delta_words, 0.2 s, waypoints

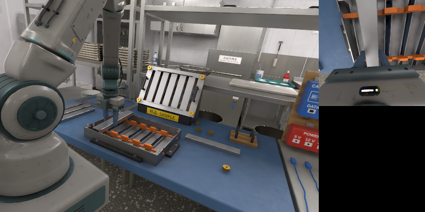R -178 343 723, 1 100 5, 90 1 -44, 40. Base. Camera 1221, 3 32 95, 99 -11 0

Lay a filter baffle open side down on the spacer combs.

R right 1 down 5 away 1 tipnear 2 tipleft 1 close 39 B500500500
